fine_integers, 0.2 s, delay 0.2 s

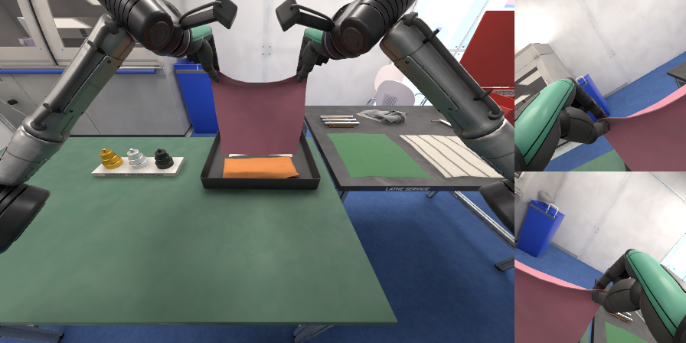R 661 -105 298, 53 13 -84, 84 -2 54, 0, tips 14 41 124, 17 51 125, 6 45 63, -10 43 56, -22 42 51. L 661 100 301, 53 -14 -84, -84 1 -54, 0, tips 15 -37 125, 17 -50 125, 7 -45 62, -10 -43 56, -22 -42 51. Base. Head 0 28. Camera 190 0 395, 75 0 -66, 0 -100 0
66066,-10530,29778,19273,19587,6962,0,1374,4074,12436,1664,5103,12543,650,4496,6296,-1006,4346,5583,-2196,4191,5100,66113,9989,30058,-18929,19991,-7042,0,1461,-3705,12477,1688,-4951,12506,657,-4494,6241,-1029,-4303,5598,-2202,-4209,5121,0,0,0,-8,4901

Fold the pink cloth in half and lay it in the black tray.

68545,-10667,28950,20217,20378,5818,0,1676,5902,11686,2050,3184,11674,651,4503,6296,-1017,4371,5557,-2159,4195,5115,68599,10027,29347,-19845,20747,-5949,58,1666,-5714,11737,2097,-2988,11584,658,-4495,6232,-1042,-4333,5586,-2163,-4204,5117,8,-11,1,1,4902
